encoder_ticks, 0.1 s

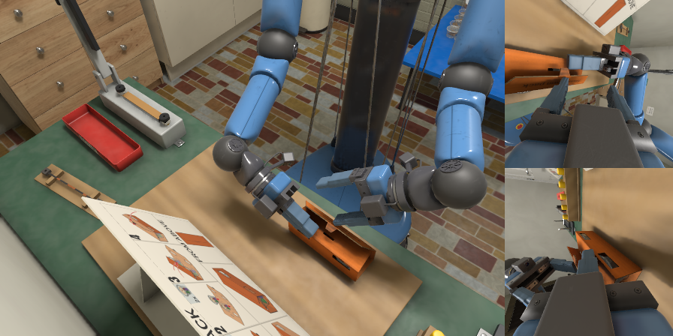R joints -3 15 73 65 -71 -5, 584 4 901, 26 87 -41, 9 -45 -89, 0. L joints 0 16 89 55 -95 -6, 542 34 958, 5 -82 -58, -31 -56 77, 75. Torso joints 718. Camera 955 87 1573, -55 -30 -78, -40 92 -7
2012,2221,2876,2784,1239,1986,0,2047,2228,3058,2673,962,1978,75,718

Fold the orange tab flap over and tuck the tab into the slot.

2011,2223,2870,2781,1238,1984,0,2051,2212,3093,2677,949,1921,75,718
